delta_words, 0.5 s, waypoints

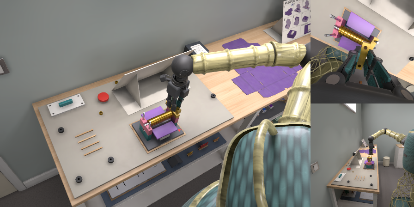R 168 874 705, 1 100 0, 73 -1 68, 19. Base. Camera 1097, 8 78 62, 100 -10 0

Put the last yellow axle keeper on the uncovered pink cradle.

R left 116 down 11 near 43 cw 12 tipleft 1 close 10 B500500500
